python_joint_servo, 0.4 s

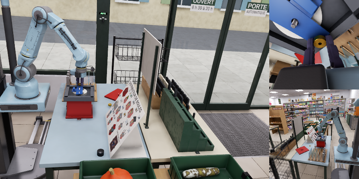R joints 13 16 -9 123 -9 48 94, 425 -137 984, 0 0 -100, -76 66 0, 22. Torso joints 502. Base. Camera 433 -1578 1625, 22 88 -42, 98 -20 9
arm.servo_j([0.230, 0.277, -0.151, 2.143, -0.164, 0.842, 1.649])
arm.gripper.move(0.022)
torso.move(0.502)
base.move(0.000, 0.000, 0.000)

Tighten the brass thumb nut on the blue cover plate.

arm.servo_j([0.119, 0.279, -0.301, 2.152, -0.104, 0.846, 2.205])
arm.gripper.move(0.032)
